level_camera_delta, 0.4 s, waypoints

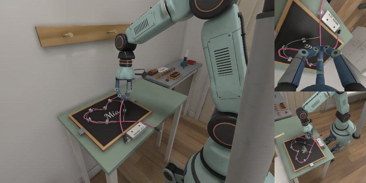R -47 348 544, 0 96 -27, -53 -23 -82, 0, tips 0 -5 147, 5 3 148, -10 6 148. Base. Camera 1271, 2 50 87, 100 -3 0

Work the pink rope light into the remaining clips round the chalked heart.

R499494502502502500537t500526482i470482471m534480471 B500500500
